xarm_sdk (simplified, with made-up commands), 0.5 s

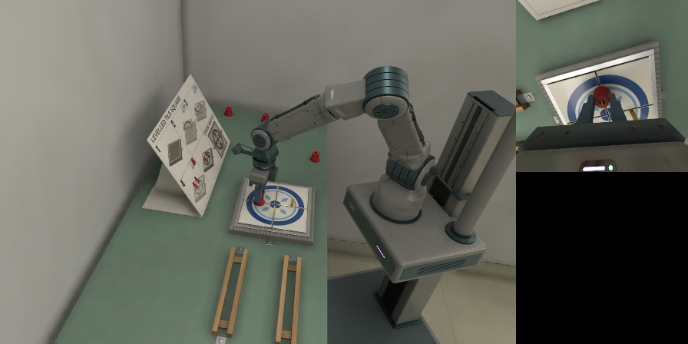R 484 -110 59, 1 0 -100, -55 -84 0, 26. Base. Camera 809 797 915, -26 -74 -62, -96 27 7
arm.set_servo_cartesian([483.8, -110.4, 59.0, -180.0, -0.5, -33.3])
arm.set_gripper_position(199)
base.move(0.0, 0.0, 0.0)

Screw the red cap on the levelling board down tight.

arm.set_servo_cartesian([483.9, -110.3, 58.9, -180.0, -0.5, -33.9])
arm.set_gripper_position(400)
